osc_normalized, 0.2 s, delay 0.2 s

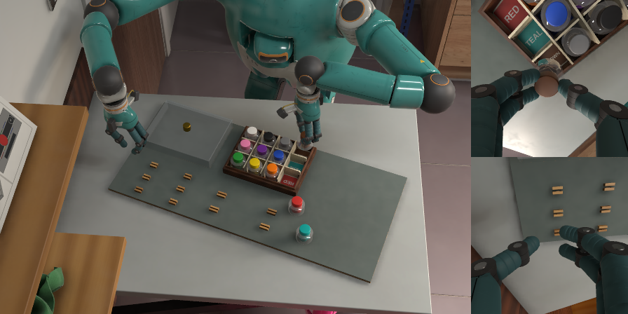R 596 -180 144, -1 8 -100, -5 100 8, 21, tips 0 -20 145, 12 19 146, -12 18 146. L 345 208 120, 0 0 -100, -66 -75 0, 18, tips 0 17 145, 12 -18 146, -12 -18 146. Base. Camera 1479 630 1577, -53 -30 -79, -45 89 -3

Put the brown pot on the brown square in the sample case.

[0.000, 0.000, 0.000, 0.000, 0.000, 0.000, 0.65, 0.000, 0.000, 0.000, 0.000, 0.000, 0.000, 0.000, 0.000, 0.000, 0.000, 0.000, 0.000, -0.007, -0.004, -0.001, 0.95, 0.000, 0.000, 0.000, 0.000, 0.000, 0.000, 0.000, 0.000, 0.000, 0.000, 0.000, 0.000]
